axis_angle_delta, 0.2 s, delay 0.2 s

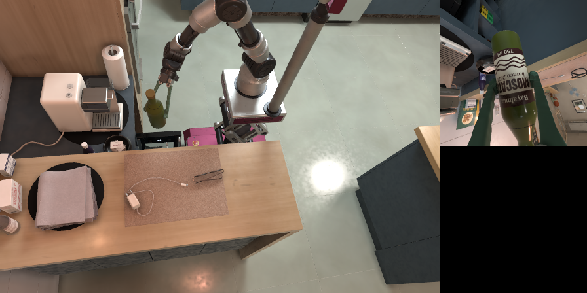R 512 175 1113, 35 66 -67, -88 47 0, 73. Camera 504 901 2219, -20 -43 -88, -98 15 14

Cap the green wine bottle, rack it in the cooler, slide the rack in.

position: -1.3 -6.2 -6.7; rotation: -0.60 0.30 0.74 10.1; gripper: 6.5
